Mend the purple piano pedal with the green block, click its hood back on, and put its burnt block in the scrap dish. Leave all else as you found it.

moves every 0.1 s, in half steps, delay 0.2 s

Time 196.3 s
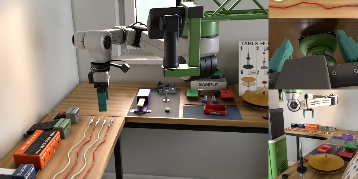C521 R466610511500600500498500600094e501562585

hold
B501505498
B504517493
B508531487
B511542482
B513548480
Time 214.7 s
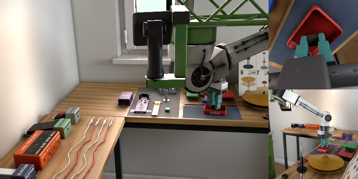C521 R588651584500600500558500419023e622553520

hold
hold
hold
hold
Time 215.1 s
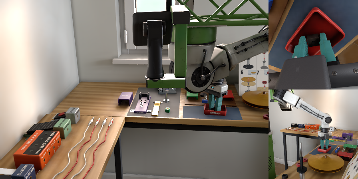C521 R587653584500600500558500419032e622555520

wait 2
R500484500
R500466500
R500456500
R496454501500502500510
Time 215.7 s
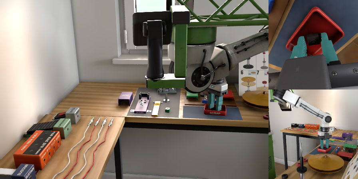C521 R588651584500600500558500419033e622554520

R472462502500516500500
R445474504500530500500
R418486508500540500500
R405492510500548500500
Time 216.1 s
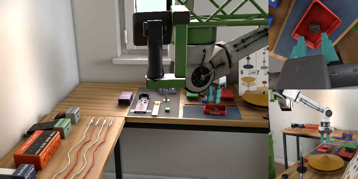C521 R584642584500600500552500414033e621548519

R398498510500550500500
R398502510498550501500
R398504510500552500500
R399506512500550500500
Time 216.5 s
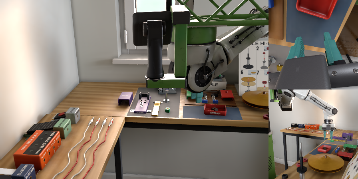C521 R563641587500600500520500402043e613543531

R406506509500546500500e454518556
R418508508500542500500e463528548
R434508507501534502500
R450506505501526502500
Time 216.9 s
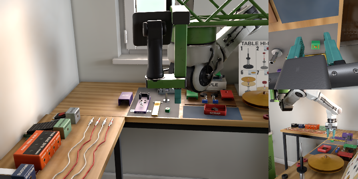C521 R542642589500600500484500401043e602544545

R475502503500514500500
R491500501
hold
hold
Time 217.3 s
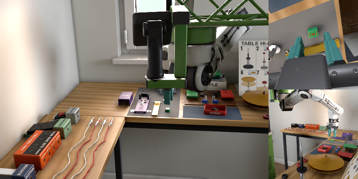C521 R534643590500600500469500405043e595546551

R497524502
R494548502
R494546502
R498528501
R500518500
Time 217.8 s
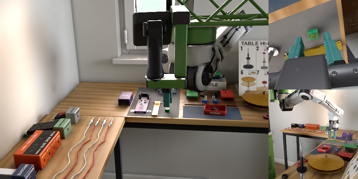C521 R533649590500600500469500405043e594550553

R500514500500500500470
R500508500
hold
R500500500
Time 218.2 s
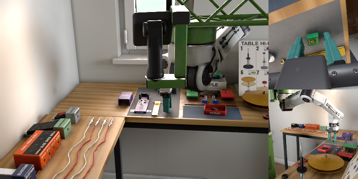C521 R533654591500600500469500405043e594553555

hold
hold
hold
hold
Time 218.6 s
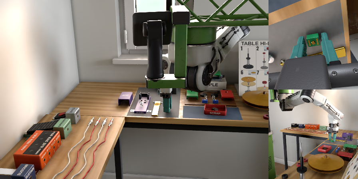C521 R533654591500600500469500405029e594553555

hold
R500476500500500500490
R500454500
R500442500
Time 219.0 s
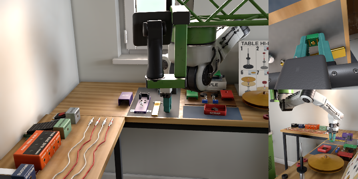C521 R533654591500600500469500405023e594553555

R498442501500494500500
R490446510500472500500
R477458519500448500500
R465472530500438500500
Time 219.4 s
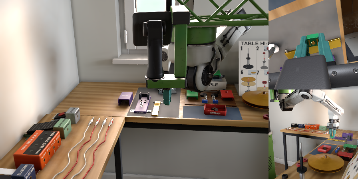C521 R532643591500600500471500404023e594546552

R460482533500434500500
R458488534500434500500
R457494537500434500500
R457498537500434500500
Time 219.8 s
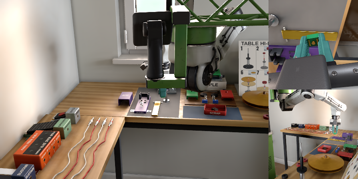C521 R526636597500600500513500401023e590547555

R456500535500434500500
R457504537501436502500
R457506537501436502500
R459512536502434499500
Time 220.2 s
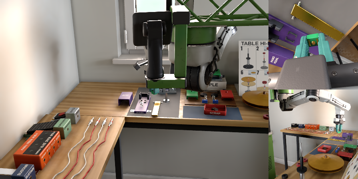C521 R517635604500600499558499419023e582552561

R458518534502434499500
R465528530500434500500
R473536521500438500500
R486536512501462502500
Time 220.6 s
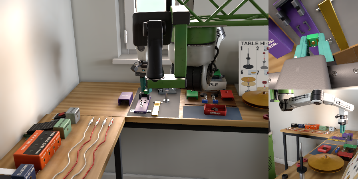C521 R508638612500600500589500455023e573558567

R495530503501486502500
R500518500
hold
hold
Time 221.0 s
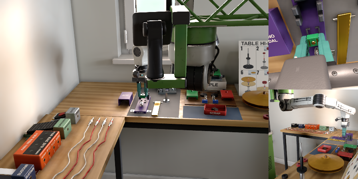C521 R504645615500600500599500484023e569564569

hold
hold
hold
R501498502
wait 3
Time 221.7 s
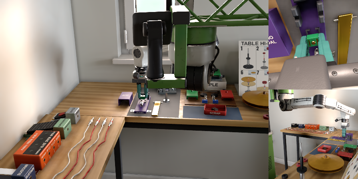C521 R504646615500600500599500484023e569565569

R500506500508500490500
R501512502513500484500
R500514500515500483500
R502512499512500486500
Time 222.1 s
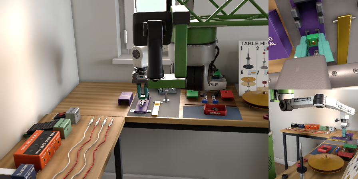C521 R504647616504600503599496484023e568564570

R498508497507500493500
R498504497
R495502496498500501500
R494502495497500502500
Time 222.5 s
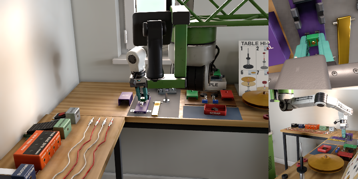C521 R504649615512599510598490483023e563561571

R496504498492500510500
R497506499485500517500
R500508500485500517500
R501508502489500512500
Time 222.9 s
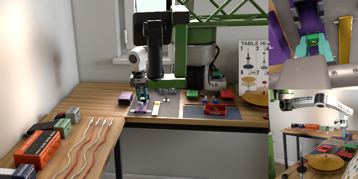C521 R504650615508599507598493483023e564563571

hold
hold
R500500500501500502500
hold
